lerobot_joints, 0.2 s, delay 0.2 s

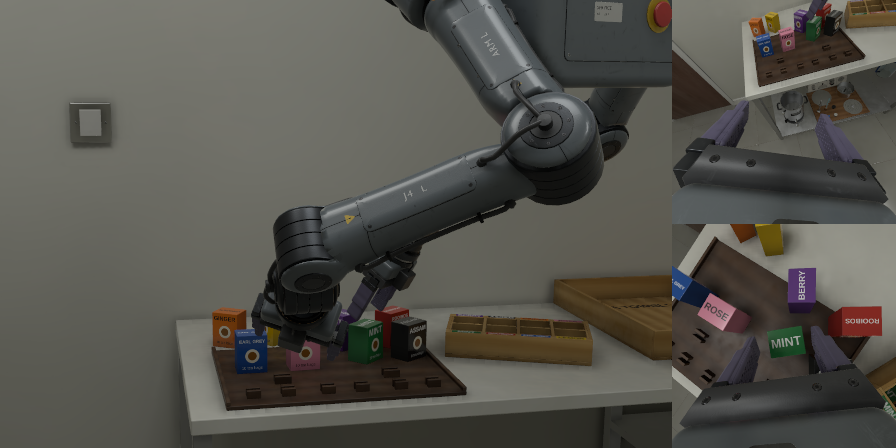R joints 42 19 -85 76 -21 -44 -97, 508 -3 113, 47 20 -86, 39 -92 0, 73. L joints -54 -2 47 111 -66 8 155, 146 357 199, 74 -37 -56, -59 -75 -30, 94. Torso joints 657. Base. Camera -947 981 568, 84 -52 -17, -53 -85 1
{"right_j1.pos": 41.5, "right_j2.pos": 19.3, "right_j3.pos": -84.5, "right_j4.pos": 76.5, "right_j5.pos": -21.4, "right_j6.pos": -44.4, "right_j7.pos": -97.0, "right_grip.pos": 78, "left_j1.pos": -54.1, "left_j2.pos": -1.9, "left_j3.pos": 46.9, "left_j4.pos": 110.6, "left_j5.pos": -66.2, "left_j6.pos": 7.6, "left_j7.pos": 154.7, "left_grip.pos": 100, "t1.pos": 656.5, "forward.pos": 0.0, "left.pos": 0.0, "turn_left.pos": 0.0}

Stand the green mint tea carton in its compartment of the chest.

{"right_j1.pos": 40.7, "right_j2.pos": 17.4, "right_j3.pos": -86.9, "right_j4.pos": 71.2, "right_j5.pos": -17.4, "right_j6.pos": -41.1, "right_j7.pos": -98.7, "right_grip.pos": 69, "left_j1.pos": -54.1, "left_j2.pos": -1.9, "left_j3.pos": 46.9, "left_j4.pos": 110.6, "left_j5.pos": -66.2, "left_j6.pos": 7.6, "left_j7.pos": 154.7, "left_grip.pos": 100, "t1.pos": 656.5, "forward.pos": 0.1, "left.pos": 0.1, "turn_left.pos": 0.0}
